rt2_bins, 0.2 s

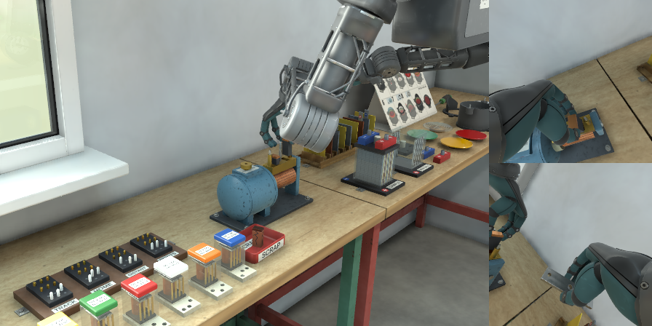R 420 -155 251, 36 9 -93, 84 40 36, 21, tips 15 24 125, 21 60 126, 4 60 127, -12 78 122. L 405 57 191, -19 -18 -97, -97 -15 21, 29, tips 15 -25 124, 22 -60 125, 4 -78 126, -12 -78 122. Base. Camera -536 1266 707, 63 -69 -36, -74 -68 2

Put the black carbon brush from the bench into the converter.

0 128 128 128 128 128 128 238 128 128 128 128 128 128 128 128 128 128 128 128 129 128 125 131 125 134 217 128 128 128 128 128 128 128 128 128 128 128 128 128 128 128
